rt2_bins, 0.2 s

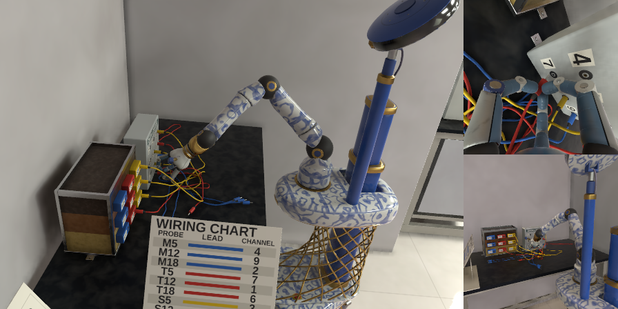R 718 -20 57, 70 -13 -70, 20 -91 37, 9, tips 0 -14 132, 9 5 131, -10 10 132. Base. Camera 710 1411 990, -17 -85 -50, -99 15 7

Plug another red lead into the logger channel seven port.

0 128 128 128 128 128 128 255 128 128 129 129 129 129 126 128 129 128 128 128
